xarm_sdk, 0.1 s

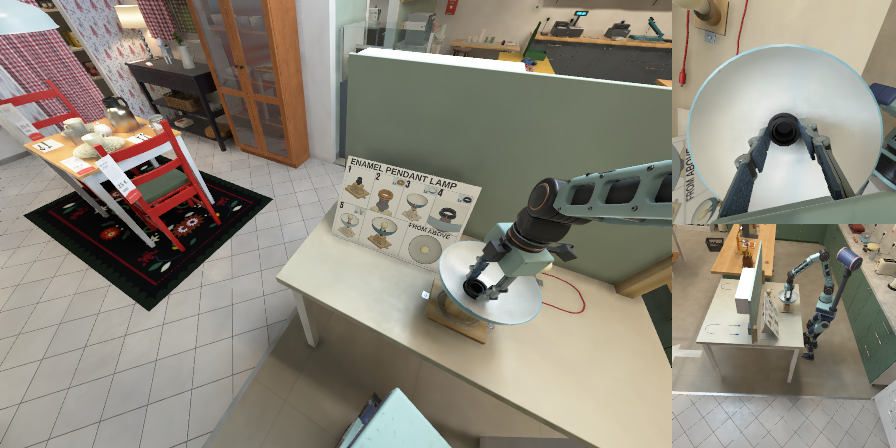R 425 154 152, 1 1 -100, -65 -76 -1, 50. Base. Head 48 47. Camera -26 194 669, 46 51 -73, 74 -67 0
arm.set_servo_cartesian([425.0, 153.6, 152.0, -179.6, 0.0, -40.3])
arm.set_gripper_position(307)
base.move(0.0, 0.0, 0.0)
head.move(48.0, 47.1)

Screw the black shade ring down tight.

arm.set_servo_cartesian([423.5, 154.9, 151.0, -179.7, 0.4, -66.3])
arm.set_gripper_position(238)
base.move(-0.2, 0.1, 0.0)
head.move(47.9, 47.1)
